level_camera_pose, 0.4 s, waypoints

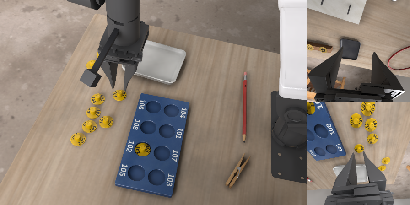R -43 558 443, 1 100 0, -98 1 22, 22. L -153 470 -163, 0 100 1, -18 1 -98, 75. Camera 596, 4 81 58, 100 -4 0
R489639361501600500402501522022 L462617209500600501482501402075

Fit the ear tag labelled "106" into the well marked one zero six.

R489646361500600501403500525022
